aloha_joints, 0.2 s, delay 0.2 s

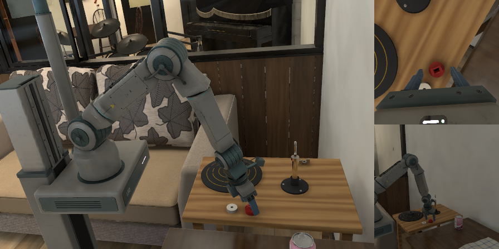R joints 10 49 7 114 -134 -5 -80, 565 -3 773, 25 13 -96, 47 -88 1, 70. Torso joints 536. Base. Camera 570 -911 1519, -18 89 -42, 98 14 -12
[0.168, 0.849, 0.119, 1.993, -2.335, -0.089, -1.392, 0.64, 0.536, 0.000, 0.000, 0.000]

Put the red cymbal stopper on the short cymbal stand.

[0.185, 0.894, 0.145, 1.971, -2.333, -0.058, -1.405, 0.64, 0.536, 0.000, 0.000, 0.000]
